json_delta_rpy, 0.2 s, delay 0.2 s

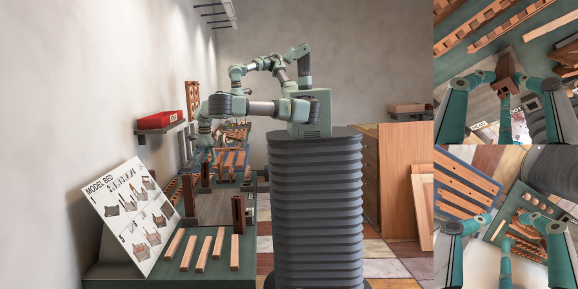R 363 -323 340, 0 0 -100, 0 100 0, 52, tips 0 -34 147, 29 17 147, -29 17 147. L 509 79 148, 8 -5 -100, 1 -100 6, 34, tips 0 22 146, 23 -14 146, -22 -13 146. Base. Camera 238 1597 506, 13 -98 -17, -99 -12 -8

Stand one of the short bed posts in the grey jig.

{"left": {"position": {"x": 2.7, "y": -3.4, "z": -3.3}, "rotation": {"roll": 1.0, "pitch": 0.9, "yaw": 0.0}, "grip": 0.13, "thumb": {"thumb_x": 0.0, "thumb_y": 0.6, "thumb_z": 0.9}}}
